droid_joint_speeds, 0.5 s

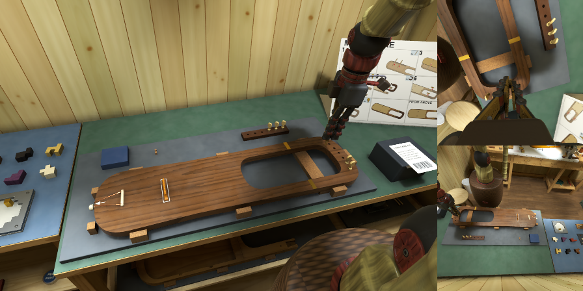R joints 18 3 33 106 1 38 -97, 477 -142 126, 0 1 -100, 98 -21 0, 4. Torso joints 257. Camera -37 298 622, 72 -14 -68, -19 -98 0

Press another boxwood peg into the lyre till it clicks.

[0.21, -0.07, 0.04, 0.09, 0.01, -0.07, -0.67, 1.00, 0.000]
